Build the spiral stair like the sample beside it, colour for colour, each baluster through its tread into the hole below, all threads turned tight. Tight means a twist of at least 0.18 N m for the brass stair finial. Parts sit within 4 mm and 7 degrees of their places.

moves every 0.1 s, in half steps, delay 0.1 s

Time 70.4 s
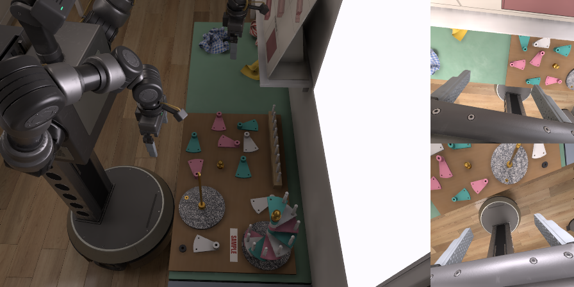C555 R457706398500600500484500401110e419608351 L515702493500600500484500401110e464626530

hold
R500498500 L500496500
R500490500e500490500 L500490500e500490500
R500480500e500480500 L500480500e500480500
R500472500e502470501 L498472499e502472501
R498464499e502464501 L498464499e502464501
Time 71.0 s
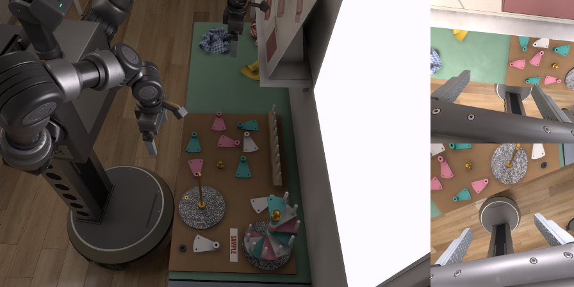C555 R458702398500600500484500401110e419604351 L515698493500600500484500401110e464623530

R498456499e498458499 L500456500e500456500
R500448500e494456500 L500448500e497454497
R500450500e496458500 L500450500e497456497
R500458500e500460500 L500456500e498458499
R500462500e502460501 L500462500e500460500
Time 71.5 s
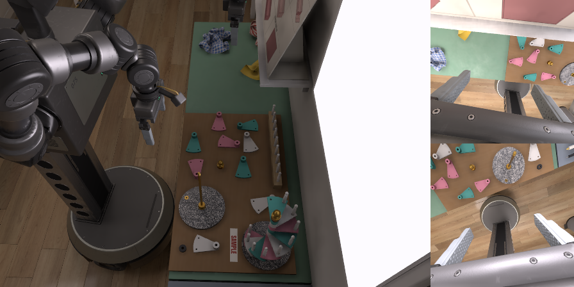C555 R457689398500600500484500401110e418592351 L515685493500600500484500401110e464611529

R500460500e500460500 L500462500e500460500
R500458500e498458499 L500458500e500458500
R498460499e500458500 L498458499e500460500
R498460499e500460500 L498458499e500460500
R500460500e500460500 L500462500e500460500
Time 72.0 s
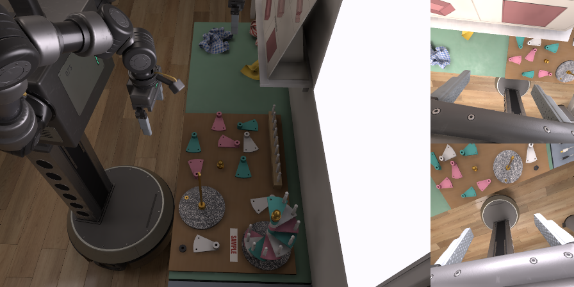C555 R457678398500600500484500401110e418581351 L515674493500600500484500401110e464600529

R500460500e502460501 L500462500e502460501
R500460500e502458501 L500460500e502460501
R500458500e500458500 L500456500e500458500
R500458500e500458500 L500458500e500458500
R498458499e500458500 L500458500e500458500
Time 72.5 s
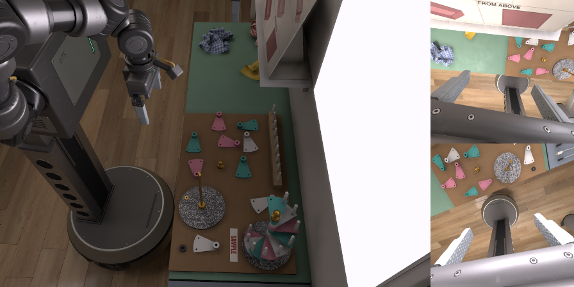C555 R458667398500600500484500401110e418570351 L516663493500600500484500401110e464588529

R498460499e500460500 L500458500e500458500
R500458500e500460500 L500458500e500458500
R500460500e502460501 L500462500e499460502
R500460500e502458501 L500460500e499460502
R500458500e500458500 L498456499e500458500
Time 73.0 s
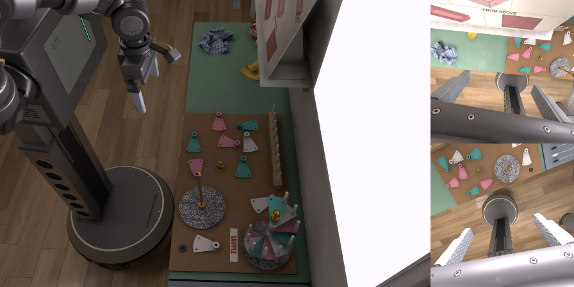C555 R457655398500600500484500401110e418559351 L516652493500600500484500401110e464577529

R500456500e500458500 L498456499e500458500
R500458500e500458500 L500460500e500458500
R500462500e502460501 L500462500e502460501
R500468500e506462500 L500466500e503464503
R500476500e506468500 L500474500e502468505
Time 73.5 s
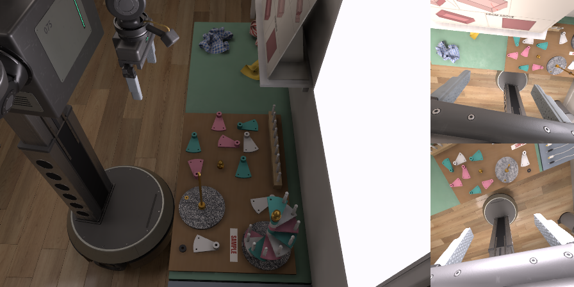C555 R457645398500600500484500401110e418547351 L515641493500600500484500401110e464566529

R500486500e504480502 L500486500e501480503
Re500492500
R499496502
hold
hold
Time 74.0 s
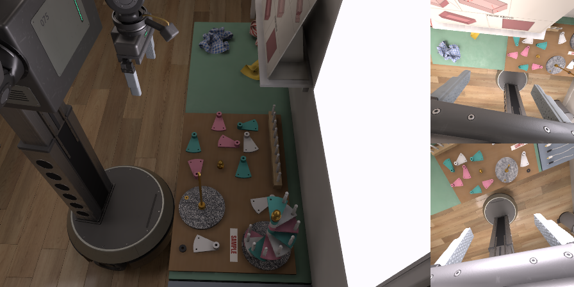C555 R457643398500600500484500401110e419545352 L515639493500600500484500401110e464564530

hold
B500500499
L500498500 B499500495
B497500486
R499500497 B495500475
B494500466
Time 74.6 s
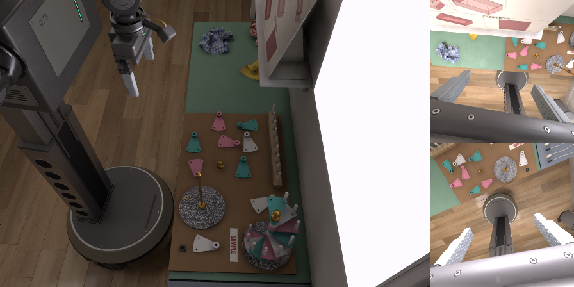C555 R455643396500600500480500402110e414545350 L517639488500600500480500402110e466563526

L496496494 B493500458
B491500450
R497498497 B489501443
L498500499 B488501437
L498498499 B487501431
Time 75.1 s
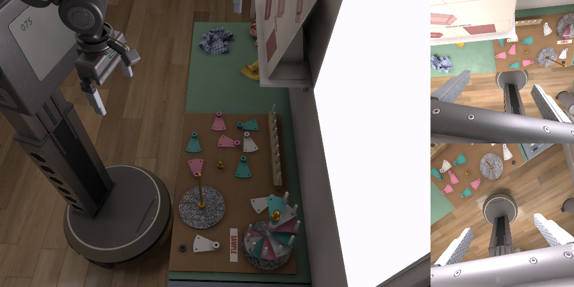C555 R439643381500600500461500408110e390545344 L518639459500600500461500408110e476563507

B486501427
R498500499 B485501423
L498500499 B485501420
B485501420
B485501421
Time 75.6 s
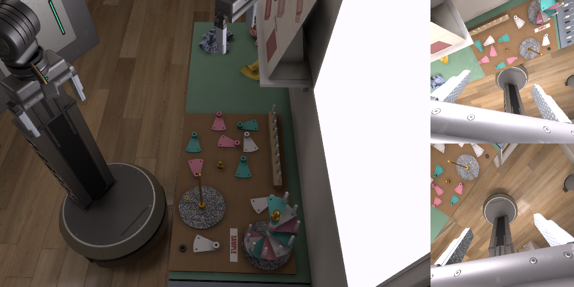C555 R410643366500600500436500423110e353545345 L508639418500600500436500423110e483563476

B485501420
B486501423
B486501426
B487501431
B488501437
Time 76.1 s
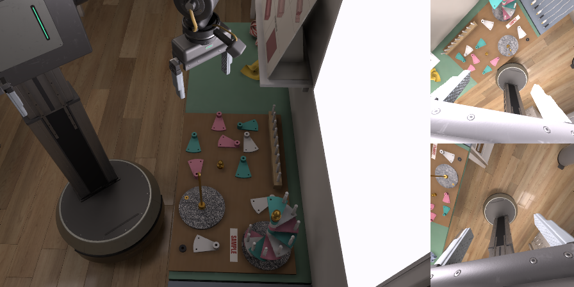C555 R379643360500600500417500445110e318545357 L488639382500600500417500445110e480563445

B489501443
B490501449
B492501458
L503500503 B494501467
R504500502 B496501476
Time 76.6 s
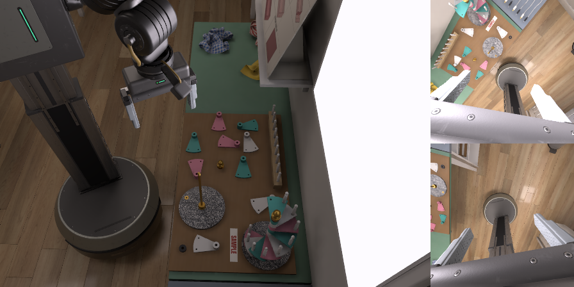C555 R359643362500600500408500461110e299545369 L470639363500600500408500460110e474563426

B497501484
R504500500 L504500502 B499500493
L504500502 B505500496
B515500492
B525500485
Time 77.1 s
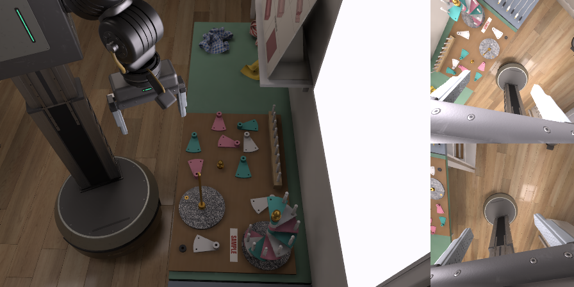C555 R357642361500600500407500464110e297545369 L468638359500600500407500464110e474563421

B535500477
B544499471
L499504487 B552499466
L497502492 B558498465
B560498463
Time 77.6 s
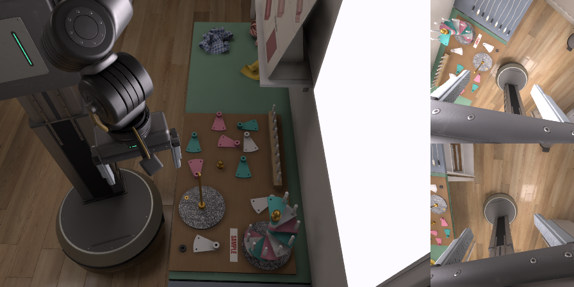C555 R355643336500600500404500474110e296545351 L465639322500600500404500474110e477563384

B563498461
B565498461
B564497462
L497500497 B561497463
B558498466
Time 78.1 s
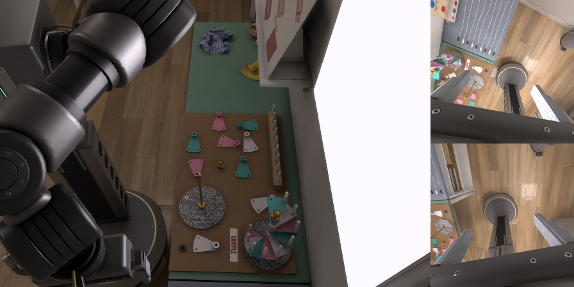C555 R348643303500600500401500488110e292545328 L455639273500600500401500488110e476563333

B552498471
B544498474
B535499480
B526499487
L504496510 B516499492
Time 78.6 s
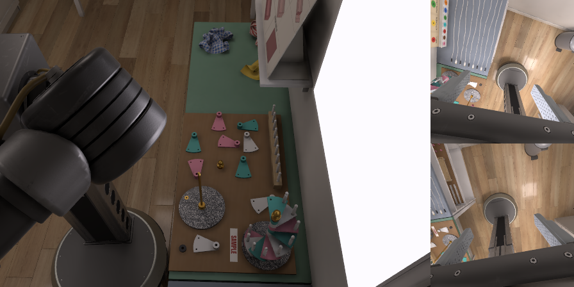C555 R341643282500600500400500497110e288545312 L444639243500600501400500497110e471563301

hold
B500499505
B499499513
B500499521
R503500497 B500499529
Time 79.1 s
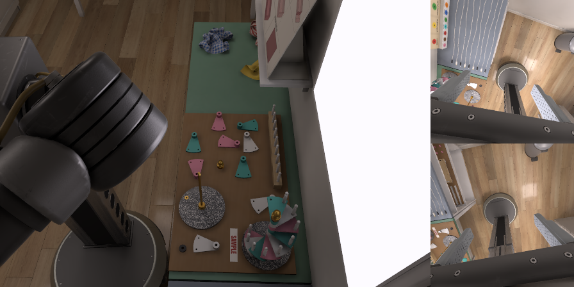C555 R343643282500600500400500494110e289545308 L448639246500600500400500494110e473563303

B500499537
L503502497 B500499543
L503500503 B500499550
B500499556
B500499562
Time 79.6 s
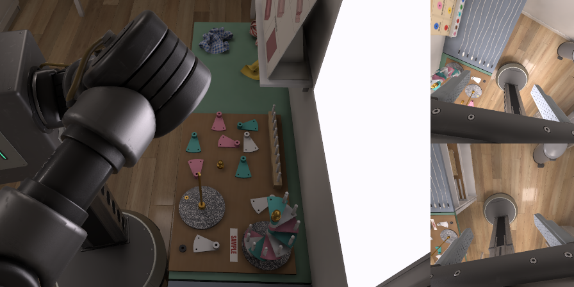C555 R360643278500600500403500477110e302545296 L470639261500600500403500477110e484563322

R501500503 L501498503 B500499568
B501499573
B501499576
B500499578
L501500503 B500499580
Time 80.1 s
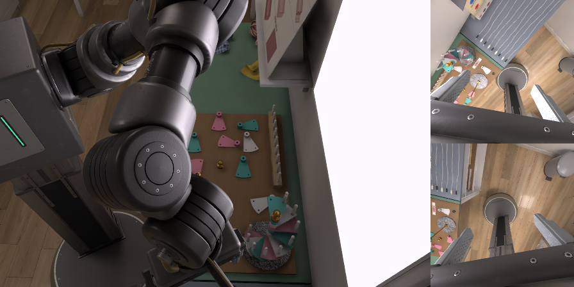C555 R388643280500600500413500451110e327545281 L498639293500600500413500451110e494563357

B501499582
R498498504 B501499581
B500499582
B500499580
B501499579
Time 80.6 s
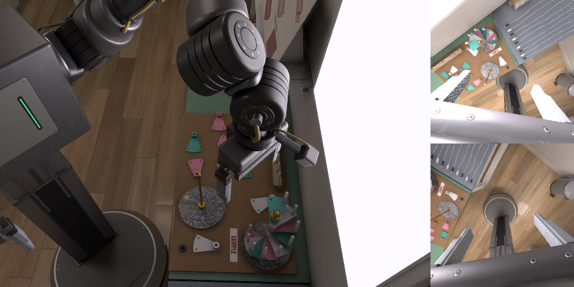C555 R416643291500600500432500427110e358545273 L516639338500600500432500427110e494564397

B501499576
B501499573
B501499567
B501499562
B501499558
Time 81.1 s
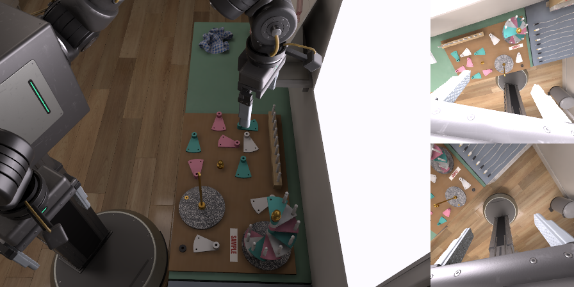C555 R436643307500600500454500411110e385545274 L521639379500600500454500411110e483564430

L497498497 B501499551
B501499545
B501499537
R499500497 B501499529
L500500496 B500499521
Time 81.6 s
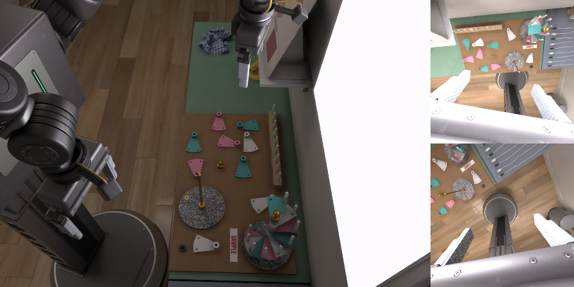C555 R446643319500600500469500405110e401545278 L518639403500600500469500405110e473563447

R497500497 B500499513
hold
hold
hold
R501500498
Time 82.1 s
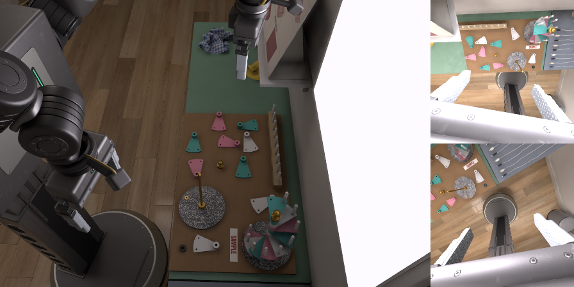C555 R447643320500600500471500404110e403545279 L517639406500600500471500404110e471563449

hold
hold
hold
hold
hold
L499512502501502498460 B500500500
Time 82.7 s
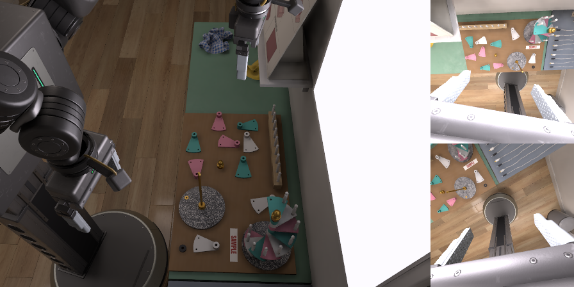C555 R447643320500600500471500404110e403545279 L517639406500600500471500404110e472563449

L501526509499504497460
L502550516497508492460
L502574522496510490460
L501592529494514487460
L502604531493516484468e523574576
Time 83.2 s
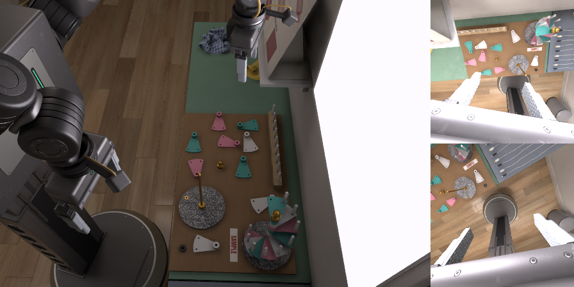C555 R447643320500600500471500404110e403545279 L518652410506600498465500406061e475572461

L502610533492518484500e525594581
L502608531492518484500e517592574
L502610533492518484500e512600572
L501608530492516484500e504600569
L501606530489516485500e493590564
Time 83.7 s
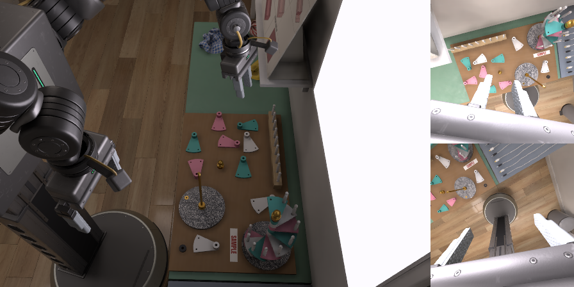C555 R447643320500600500471500404110e403545278 L518682418520597489450500414036e480598480

L502606531489518485500e484598565
L502610533489518485500
L502608533489516485500
L502610533489518485500
L501608530488518487500
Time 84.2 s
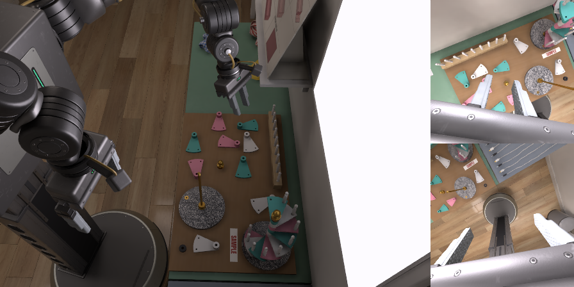C555 R447643320500600500471500404110e403545279 L519712427530592475437500423036e474623496

L501610530486518486500
L502608531486518486500
L502608533486518488500
L502610531486518488500
L502608531486518488500
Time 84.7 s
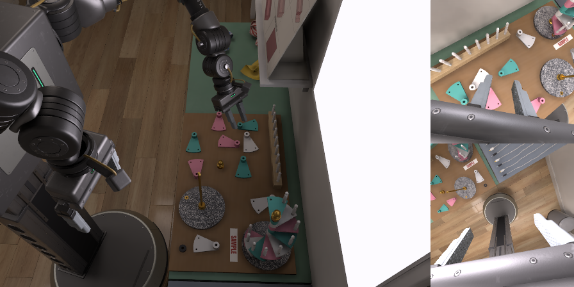C555 R447643320500600500471500404110e403545279 L519742436535585460425500434036e467641501

L502604527486518488500e491580485
L502598522485516490500e491582479
L500584515487514490500e499574470
L500560504491510494500
L501536498495506496500
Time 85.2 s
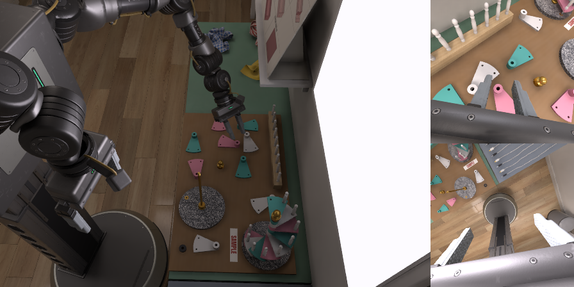C555 R447643320500600500471500404110e403545279 L519768442535576445416500446036e466660495

L501516498
hold
hold
hold
L501512498
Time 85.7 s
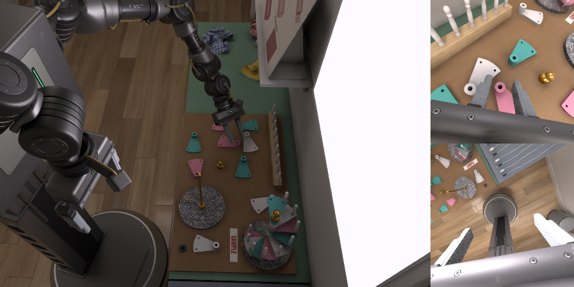C555 R447643320500600500471500404110e403545279 L519771442536574443415500447036e466663493

L501524498
L501528498
L498526499
L498520499
L500512500500500500464
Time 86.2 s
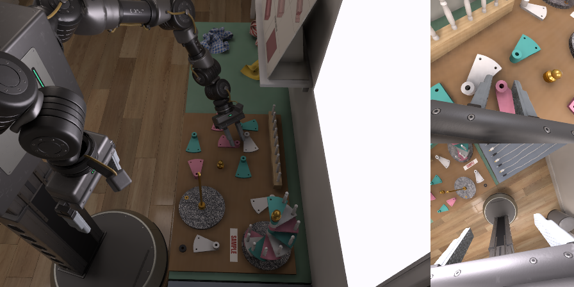C555 R447643320500600500471500404110e403545279 L519777442535574443415500447036e466669490

hold
L500500500
hold
hold
hold
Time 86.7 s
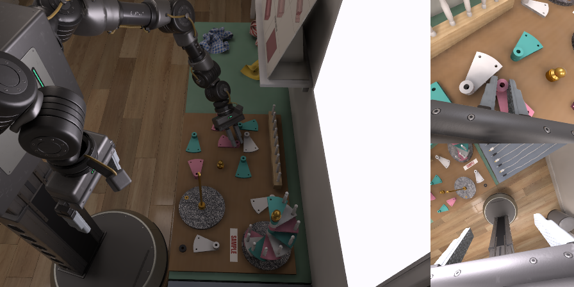C555 R447643320500600500471500404110e403545279 L519778442535574443415500447018e466669489

L500498500
L500488500
L499472497
L496446494500510500500
L490426483500520500500
L479416461500526500500e512430524
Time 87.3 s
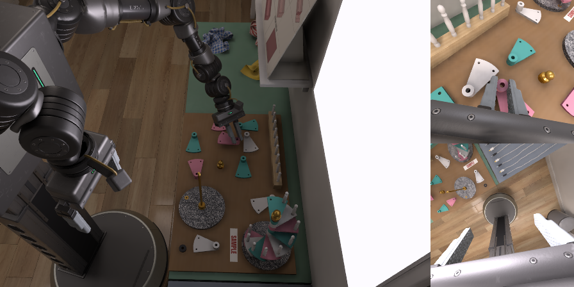C555 R447643320500600500471500404110e403545279 L518767440532574441412500453018e467660495

L468418440499528502500e513434516
L462422424499530502500e508450512
L458428418500530500500e505462509
L456430417500530500500
L457430415499530502500
